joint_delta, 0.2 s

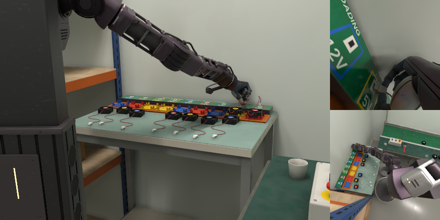R joints 24 49 -9 39 12 -27 8, 448 -669 32, -10 -53 -84, 91 -38 14, 4, tips 14 26 90, 17 47 93, 6 37 55, -9 35 48, -18 35 44. Torso joints 731. Base. Camera -962 -442 379, 97 7 -25, 6 -100 -3

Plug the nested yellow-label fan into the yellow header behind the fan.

R502497500499493499504496t501506497i500492495m500500498r500501499l500500500 B500500500
